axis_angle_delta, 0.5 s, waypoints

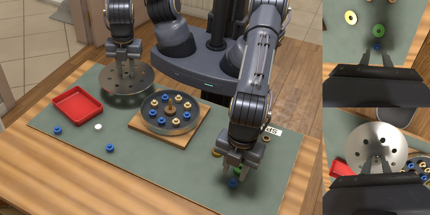R 416 -149 102, 0 1 -100, -39 92 0, 29. L 602 307 71, 0 0 -100, 3 100 0, 35. Base. Camera 1171 414 822, -63 -36 -69, -49 87 -1

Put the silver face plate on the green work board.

right position: -0.4 -2.0 -6.9; rotation: -0.81 0.18 -0.55 0.1; gripper: 0.0
left position: 0.0 0.1 0.0
base: 0.0 0.0 0.0
